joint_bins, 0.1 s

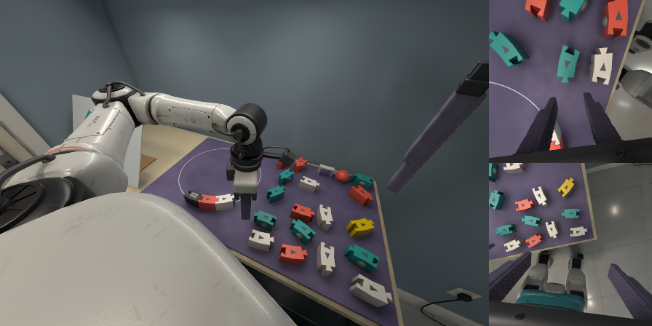R joints 135 18 -98 90 -47 97 -108, 371 -42 336, 0 0 -100, 0 -100 0, 128. L joints 95 68 -92 134 -87 91 19, 324 255 90, 0 1 -100, -73 -68 -1, 44. Torso joints 388. Base. Head 46 40. Camera 129 61 487, 53 55 -64, 72 -70 0

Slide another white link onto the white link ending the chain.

128 128 128 128 128 128 128 255 126 115 129 129 128 127 132 87 128 128 128 128 128 128
